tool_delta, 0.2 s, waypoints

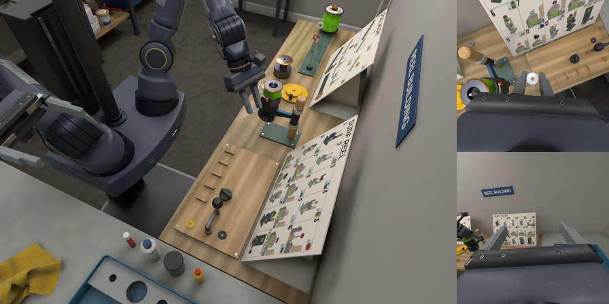R -298 388 336, 96 7 -29, -29 2 -96, 110. L 88 594 635, 34 87 -35, -79 6 -61, 26. Base. Camera 802, 1 79 61, 100 -2 0

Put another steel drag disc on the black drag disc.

R500500500 L498458475508504484495 B500500500
